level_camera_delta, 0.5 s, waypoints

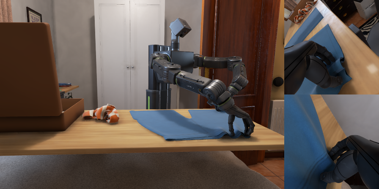R 396 275 751, 3 97 -26, 100 -2 1, 39, tips 12 11 105, 17 63 106, 3 63 105, -10 63 102, -23 64 92. L 492 277 1173, -1 100 0, 99 1 12, 37, tips 13 -15 104, 17 -64 105, 3 -64 105, -10 -63 102, -23 -64 92. Base. Camera 1090, 0 15 99, 100 0 0

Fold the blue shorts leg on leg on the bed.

R500504499500500501461t503535491i500480495m500488497r500490500l500489500 L501504500500500500463t502469493i500519496m500512498r500510500l500509500 B500500500
